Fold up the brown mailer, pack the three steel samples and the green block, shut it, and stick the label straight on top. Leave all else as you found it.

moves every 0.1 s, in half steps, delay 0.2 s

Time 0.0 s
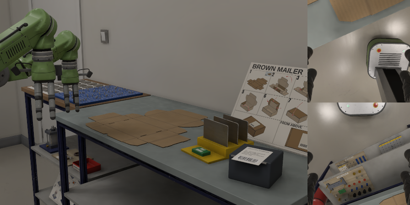C514 R416572528500600500475500597126t518426647i518574647m482574647r482426647e370537473 L414592624500600500525500403126t518574647i518426647m482426647r482574647e356551578

R498500499 L498498499
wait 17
R504496501 L501494496500506500500t500499500i500501500m500501500r500499500
R540486512503500500500t500502500i500499500m500499500r500501500 L516468487504532501500t500498501i500502501m500502501r500498501
R579478526506500499500t500508503i500489504m500489504r500511504 L533440478509560502500t500492503i500512504m500512504r500488504
R601472531507500501500t500502500i500498500m500498500r500502500 L546426473510576503500t500498500i500502500m500502500r500498500
R599470524507500501500t500505499i500495499m500495499r500505499 L548428472510580503500t500495499i500505499m500505499r500495499
R583472503507500501500t500506499i500496499m500496499r500504499 L547438471509580502500t500494500i500503500m500503500r500497500
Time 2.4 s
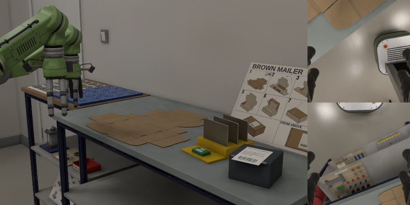C514 R427569532499600502475498597122t518431648i518569648m482569648r482431648e375536478 L418584621499600504497504400121t518569648i518432649m482432649r482568649e358549578

R562478484507500501500t500508502i500488503m500488503r500512503 L544448471509580502500t500491502i500514503m500514503r500486503
R545486464508500499500t500498499i500501499m500501499r500499499 L540456470509578502500t500502499i500499499m500499499r500501499
R536492452508500499500t500501499i500498499m500498499r500502499 L540462470509578502500t500499498i500502498m500502498r500498498
R534494448507502501500t500507499i500495498m500495498r500505498 L542466470509578502500t500494498i500503497m500503497r500497497
R536496452507502501500t500511500i500492499m500492499r500508499 L546470473509580502500t500489499i500508498m500508498r500492498
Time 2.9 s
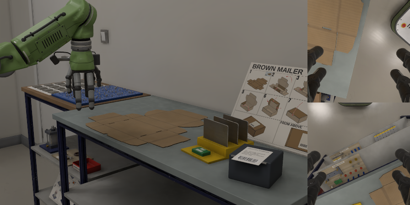C514 R446564528497600509474491596112t518435647i518563648m482563648r482437648e387531484 L432569614504599513427511432111t518565647i518438648m482438648r482562648e366542578

R541496459504500501500t500510500i500490499m500490499r500510499 L546476473506580499500t500489500i500510499m500510499r500490499
R547496464504500501500t500503501i500493501m500493501r500507501 L544482474501580498500t500494501i500510501m500510501r500490501
R554496472506500499500t500513500i500478500m500478500r500522500 L543488476497580497500t500485501i500525500m500525500r500475500
R557498477507500501500t500497500i500497500m500497500r500503500 L543492476493580497500t500503500i500504500m500504500r500496500
R559498481507500501500t500501499i500498499m500498499r500502499 L543496476491580495500t500501499i500503498m500503498r500498498
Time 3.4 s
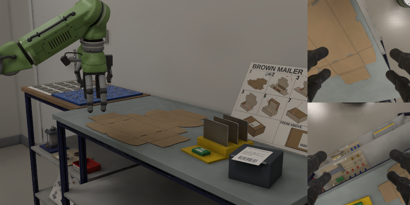C514 R456563519496599514475486596088t518447648i518551647m482551647r482449647e391530483 L443564607512599512401513491084t518551647i518451647m482450647r482549647e371541578

R559498481506500499500t500503499i500499494m500499494r500501494 L543496476490580497500t500498499i500499495m500499495r500501495
R561498482506500499500t500511495i500496495m500496495r500504495 L543498476490580497500t500489494i500503494m500503494r500497494
R559498484506500499500t500512491i500495493m500495493r500505493e550484499 L543498476490578497500t500492500i500510498m500510498r500489498
R559498484507502501500t500510490i500495493m500495493r500505493 L545498477490578497500t500484499i500523491m500523491r500477491
R559498484507502501500t500505493i500495493m500495493r500505493 L545498477490580497500t500498496i500502494m500502494r500498494
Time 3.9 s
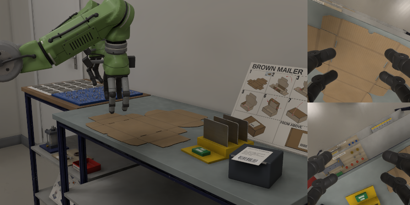C514 R473563514494598520475479595065t518459643i518540642m482540642r482460642e407528483 L456564600515598491423518562063t518541644i518462642m482462642r482538642e382538582

R561500482506500499500t500503496i500495493m500495493r500504493 L544498474488580496500t500496489i500496493m500496493r500504493
R557498484506500499500i500496494m500496494r500504494 L541498474491574495500t500498486i500492494m500492494r500508494
R534498489i500497496m500497496r500503496 L525496485494548495500t500500495i500499495m500499495r500501495
R511498496t500501498
Rt500502496 Lt500501500
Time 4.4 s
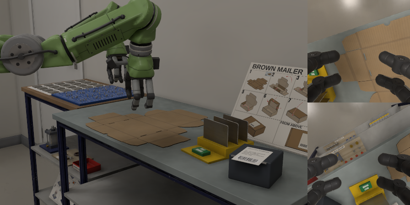C514 R488563510493597525476474594051t518465635i518532631m482532631r482468631e419525482 L467564594506597475475526593049t518533633i518468632m482468632r482532632e394531586

Rt500503498i500499499m500499499r500501499 Lt500496497i500502499m500502499r500498499
Rt500504501i500493498m500493498r500507498 Lt500495499i500507497m500507497r500493497
Rt500501499i500501500m500501500r500500499 Lt500499500i500499500m500500499r500500499
Ri500502500m500502500r500498500 Lt500500498i500498500m500498500r500502500
L498500499i500496501
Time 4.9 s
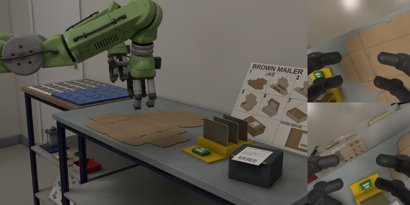C514 R488563510493597525476474594043t518469633i518528630m482528630r482472630e419525482 L466563594507597475476526593043t518531633i518472629m482472629r482528629e394531586

Rt500500499r500498501 Lm500498501r500502501
hold
L496496499
hold
R498504499 L497502500
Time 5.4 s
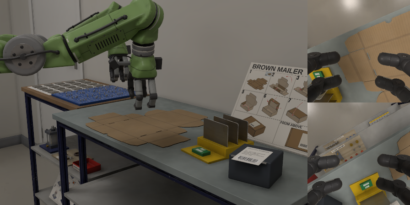C514 R488563510493597525476474594047t518469631i518532630m482532630r482468631e419525482 L466563594507597475476526593046t518531630i518468630m482469630r482531630e394531586

R498516499e503518500 L498516499e504514501
R498534499e503534500 L498534499e503528500
R497546500e502544501 L498546499e503542500
R497546500e503546500 L497546500e504546501
R497544500e503546500 L497544500e504546501
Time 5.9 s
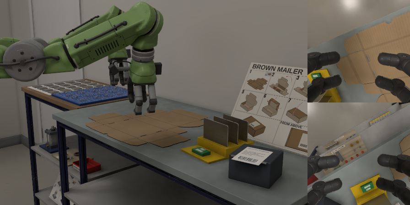C514 R488570510493597525476474594047t518469631i518532630m482532630r482468631e419531482 L466570594507597475476526593047t518531630i518468630m482469630r482531630e394536586

R497542497e503544500 L496542499e504544501
R497532497e504538501 L496532499e504536501
R497516500e506522499 Le507520501
R497502500 L498502499
hold
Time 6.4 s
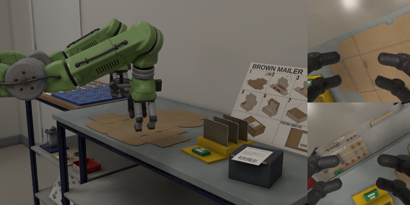C514 R488579510493597525476474594047t518469631i518532630m482532630r482468631e419540482 L466579594507597475476526593047t518531630i518468630m482469630r482531630e394545586

hold
hold
hold
B504500505
B512501516
B523502529
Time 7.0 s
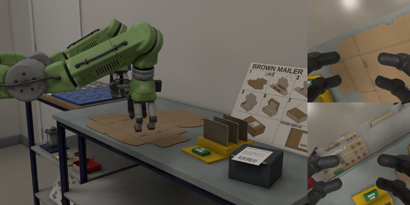C514 R488579511493597525475474593047t518469631i518532630m482532630r482468631e420541482 L466579594507597475475526593047t518531630i518468630m482469630r482531630e394546586

B532503540
B539505549
L503504505 B545506556
B548506561
L493498502500500500500 B550506564
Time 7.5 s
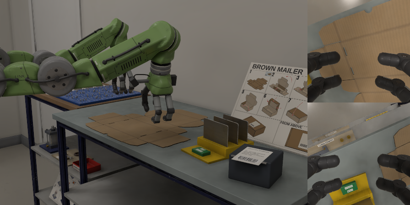C514 R501579535490597524464474590047t518469631i518532630m482532630r482468631e434541495 L469579615510597476464526590047t518531630i518468630m482469630r482531630e398546596

L491496498 B549507563
B546506559
B541505553
B535504546
B528503535
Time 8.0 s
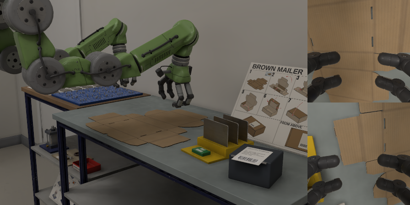C514 R516579585485597521444474579047t518469631i518532630m482532630r482468631e462541533 L466579655515597479444526579047t518531630i518468630m482469630r482531630e401546621

B518502523
B508501511
hold
hold
hold
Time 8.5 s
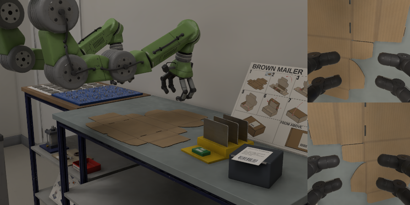C514 R518579602483597519438475574047t518469631i518532630m482532630r482468631e467541546 L463579668517597480438526574047t518531630i518468630m482469630r482531630e400546629

hold
hold
hold
hold
hold
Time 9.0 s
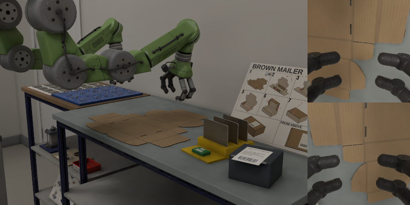C514 R518579601483597520438474574047t518469631i518532630m482532630r482468631e468541546 L463579668517597480438526574047t518531630i518468630m482469630r482531630e401546629

hold
hold
R508536506e503498503 L509534505e508520506
R516572515 L518572512
R520592519e508516506 L523592516e512542507
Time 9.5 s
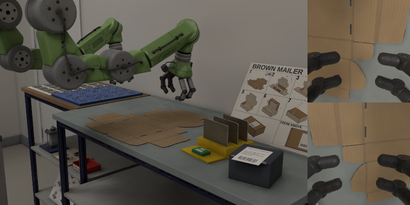C514 R518581601484597520438475574047t518469631i518532630m482532630r482468631e468541546 L463581667517597480438526574047t518531630i518468630m482469630r482531630e401547629

R520590519 L526590516
R517590517 L523590513
R516586515 L520588511
R513576513 L516576508
R508566509 L512564504
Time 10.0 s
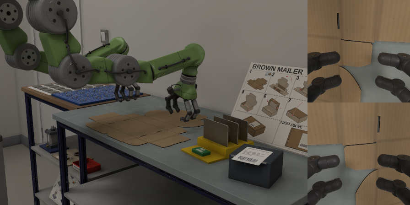C514 R523603606483597519438474574047t518469631i518532630m482532630r482468631e471545548 L469603671516597479438526574047t518531630i518468630m482469630r482531630e404555631

R503550505 L506550502
R497536503 L501536498
R497516500 L500518497
R494510498
hold
